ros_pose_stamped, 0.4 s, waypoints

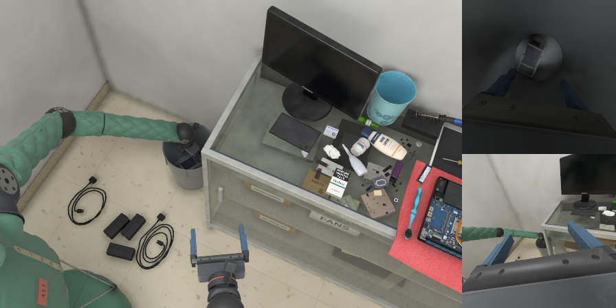R 612 -60 983, 23 95 -19, 97 -24 -1, 110. L 691 588 196, 7 4 -100, 46 -89 0, 90. Camera 492 -435 2156, 17 43 -88, 94 -33 2
right_pose: {position: {x: 0.6116, y: -0.0604, z: 0.9830}, orientation: {x: -0.608, y: -0.475, z: -0.498, w: 0.396}}
right_gripper: {position: 0.1100}
left_pose: {position: {x: 0.6910, y: 0.5883, z: 0.1956}, orientation: {x: -0.971, y: -0.237, z: -0.040, w: 0.011}}
left_gripper: {position: 0.0901}

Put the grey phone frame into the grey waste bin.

right_pose: {position: {x: 0.6117, y: -0.0601, z: 0.9830}, orientation: {x: -0.608, y: -0.475, z: -0.498, w: 0.396}}
left_pose: {position: {x: 0.6919, y: 0.5892, z: 0.3160}, orientation: {x: -0.969, y: -0.238, z: -0.061, w: 0.013}}
